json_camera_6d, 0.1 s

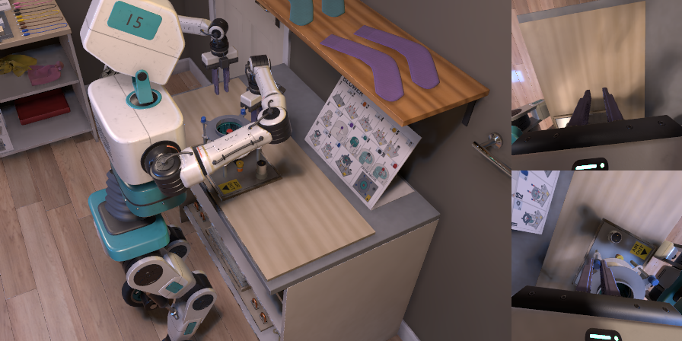R 10 -145 1851, 0 72 69, -70 49 -52, 17. L -133 -314 2064, 0 72 69, 89 -32 34, 29. Base. Camera 2142, 0 -72 -69
{"right": {"position": [0.010, -0.145, 1.851], "rotation": [0.716, 0.485, -0.502, -0.698, 0.494, -0.517], "gripper": 0.017}, "left": {"position": [-0.133, -0.314, 2.064], "rotation": [-0.464, -0.613, 0.639, 0.886, -0.319, 0.338], "gripper": 0.029}, "base": [0.000, 0.000, 0.000]}

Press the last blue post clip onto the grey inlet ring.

{"right": {"position": [0.010, -0.146, 1.850], "rotation": [0.717, 0.485, -0.501, -0.697, 0.493, -0.520], "gripper": 0.000}, "left": {"position": [-0.132, -0.315, 2.065], "rotation": [-0.464, -0.613, 0.640, 0.886, -0.317, 0.339], "gripper": 0.029}, "base": [0.000, 0.000, 0.000]}
